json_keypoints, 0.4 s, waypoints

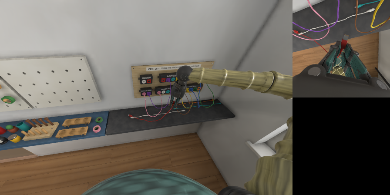R 601 -265 959, 5 7 -100, -50 -86 -8, 14. Base. Camera 134 -12 1433, 76 -10 -65, -13 -99 0
{"arm": {"points": [594.6, -273.4, 1078.4, 609.0, -250.7, 960.3, 592.2, -280.0, 957.5]}, "base": [0.0, 0.0, 0.000]}

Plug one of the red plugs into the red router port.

{"arm": {"points": [665.6, -248.1, 1178.7, 667.7, -235.6, 1058.9, 666.0, -255.6, 1058.5]}}
